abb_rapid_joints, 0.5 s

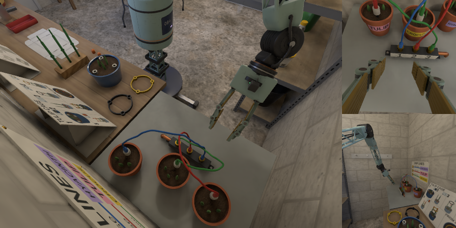R joints 23 54 93 -64 38 126, 790 -535 152, -4 -59 -81, -100 8 -1, 70. Torso joints 227. Camera 793 -880 734, -31 42 -86, 82 58 -1
MoveAbsJ [23.5,54.3,93.4,-64.4,38.0,125.7], vmax, fine, tool0;
g_MoveTo 69.7;
Set_torso [227.3];

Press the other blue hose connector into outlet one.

MoveAbsJ [22.9,53.8,93.2,-62.3,39.0,124.2], vmax, fine, tool0;
